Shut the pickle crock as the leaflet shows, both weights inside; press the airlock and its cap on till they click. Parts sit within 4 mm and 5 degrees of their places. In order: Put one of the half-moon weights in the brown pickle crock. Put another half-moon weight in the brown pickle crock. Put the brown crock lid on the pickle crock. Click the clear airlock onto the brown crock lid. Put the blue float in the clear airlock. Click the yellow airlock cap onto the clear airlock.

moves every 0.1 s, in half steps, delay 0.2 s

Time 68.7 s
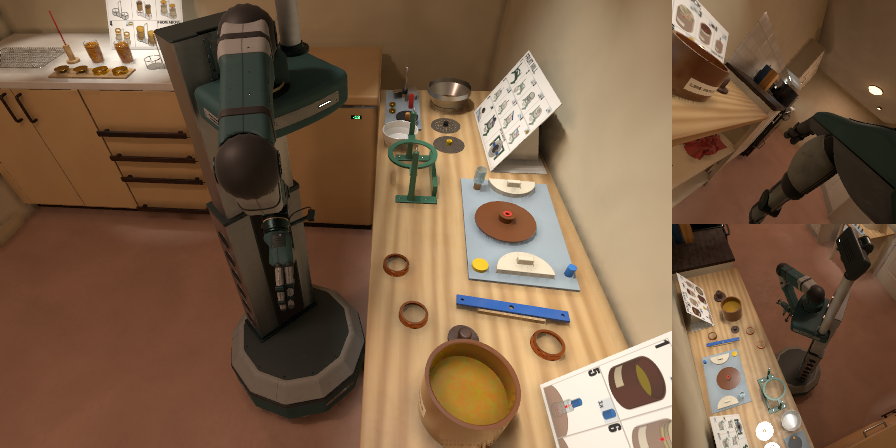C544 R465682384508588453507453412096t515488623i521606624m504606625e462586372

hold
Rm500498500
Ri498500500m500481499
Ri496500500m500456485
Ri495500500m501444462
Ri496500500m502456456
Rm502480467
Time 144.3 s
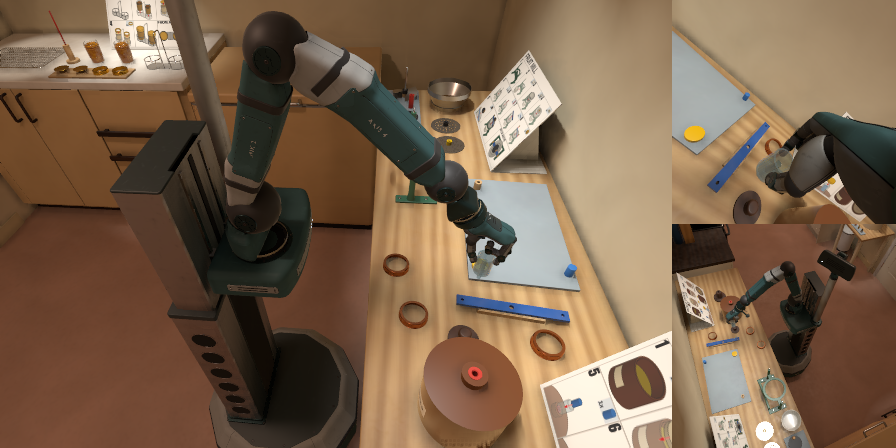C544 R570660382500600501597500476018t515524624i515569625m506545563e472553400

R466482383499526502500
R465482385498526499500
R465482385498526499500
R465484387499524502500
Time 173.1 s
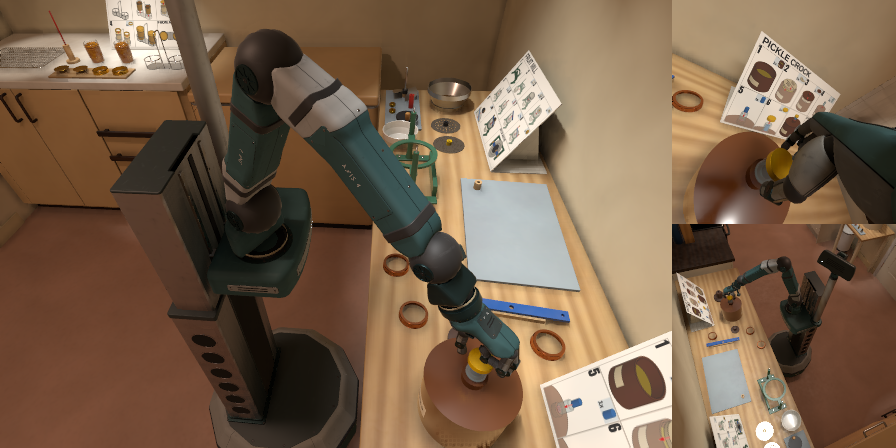C544 R555659331500600500580500439036t515512624i515581625m506543574e473555389

R479428515t500495500i500506500
R461428527
R448438536t500495500i500505500
R448452536502502501500t500495500i500504500
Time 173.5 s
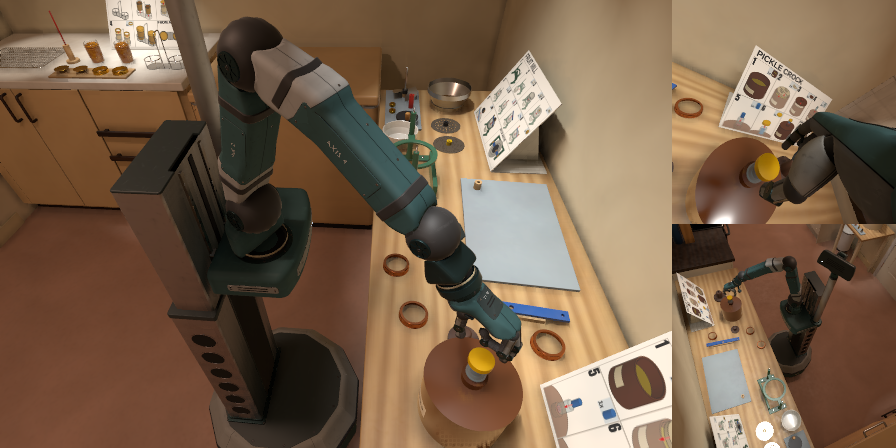C544 R550646334500600500580500439041t515508624i515586625m506544574e463552396

R454464530t500495500i500505500
R466478523
R476490518
R487498509
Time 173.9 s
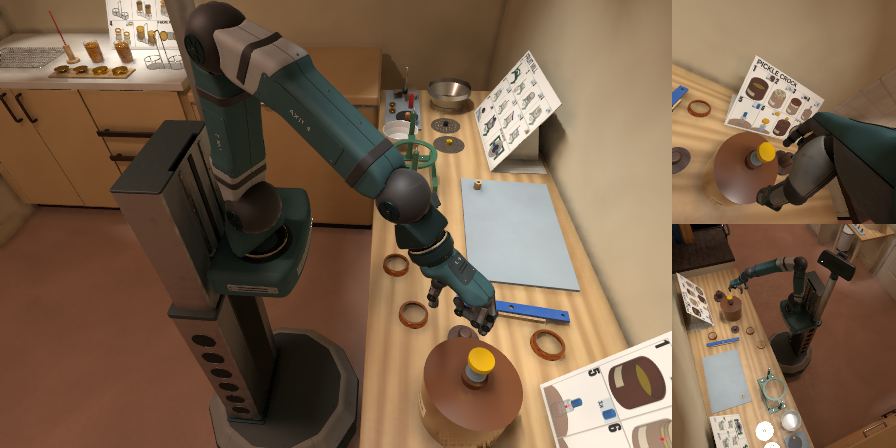C544 R541637340500600500579500439049t515503624i515591625m506544574e452550405

R496500502500500500500
hold
hold
hold
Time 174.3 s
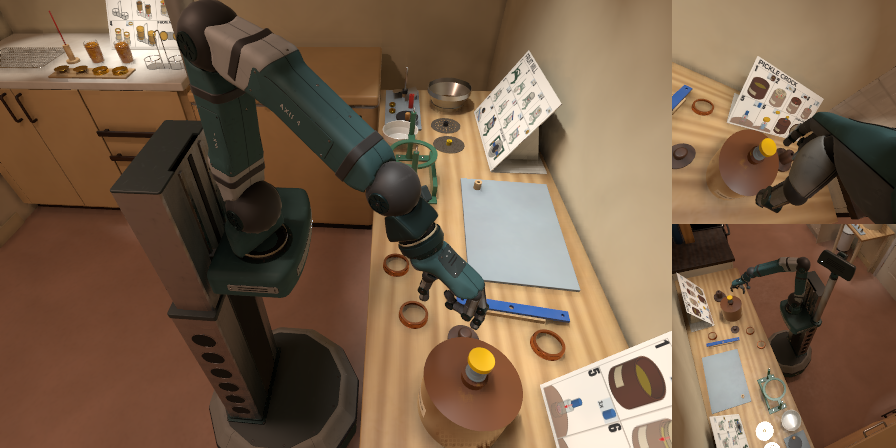C544 R539637342500600500579500439050t515503624i515592625m506544574e450550406

hold
hold
hold
hold
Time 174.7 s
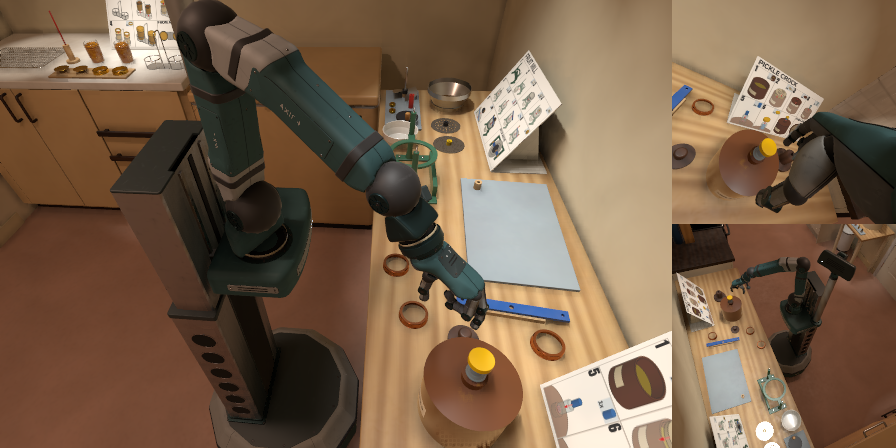C544 R539637342500600500579500439050t515503624i515592625m506544574e450550406

hold
hold
hold
hold
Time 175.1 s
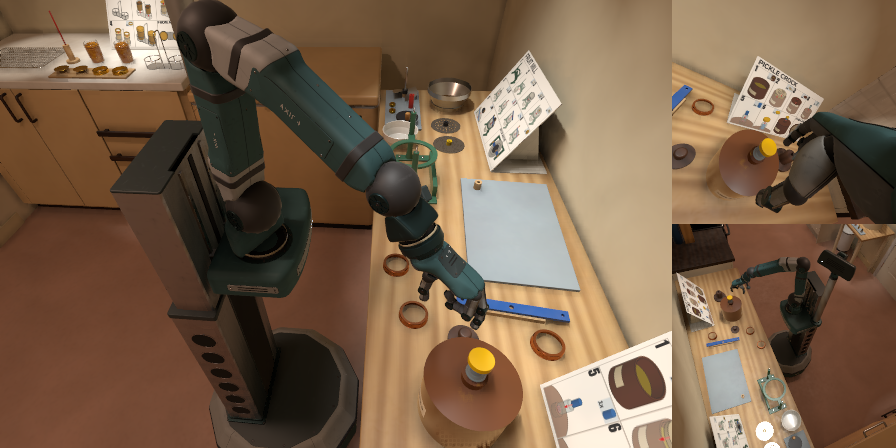C544 R539637342500600500579500439050t515503624i515592625m506544574e450550406

done
